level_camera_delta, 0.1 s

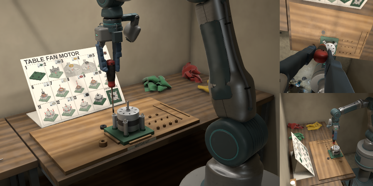R -97 307 1089, 1 100 0, 88 -1 47, 31. Base. Camera 579, -1 35 94, 100 2 0

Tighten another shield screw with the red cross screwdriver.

R501505497500524500491 B500500500
